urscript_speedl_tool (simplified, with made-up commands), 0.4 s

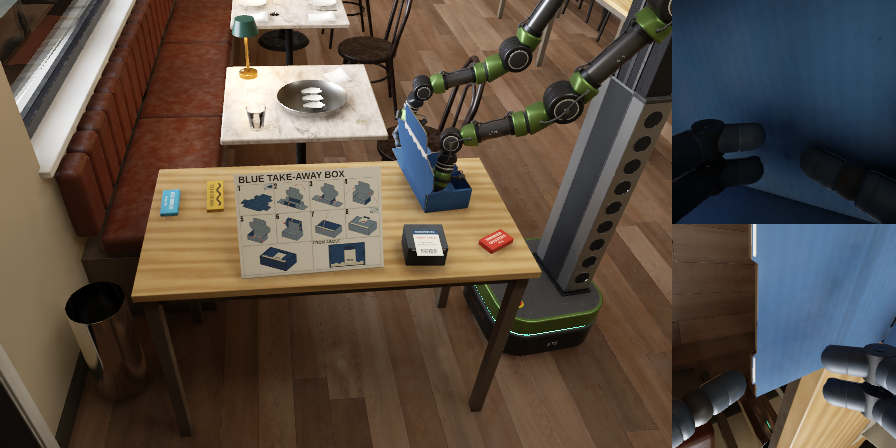R 288 1158 1837, -17 79 -59, 37 -50 -78, 44, tips 0 -31 129, 12 30 131, -12 30 131. L 365 1164 1560, -12 89 43, -5 43 -90, 20, tips 0 18 127, 12 -19 131, -12 -19 130. Base. Camera 1173, 2 65 76, 100 -3 0

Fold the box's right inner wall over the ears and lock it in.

right: speedl(in_tool([-0.017, 0.078, -0.010, 0.00, 0.01, 0.00]), a=5)
right: rq_move(176)
right: set_thumb([0.000, 0.005, -0.001])
right: set_index([0.000, -0.007, -0.001])
right: set_middle([0.000, -0.006, -0.001])
left: speedl(in_tool([0.000, 0.000, 0.000, 0.00, 0.00, 0.00]), a=5)
left: rq_move(163)
left: set_thumb([0.000, 0.000, 0.000])
left: set_index([0.000, 0.000, 0.000])
left: set_middle([0.000, 0.000, 0.000])
set_base([0.000, 0.000, 0.000])
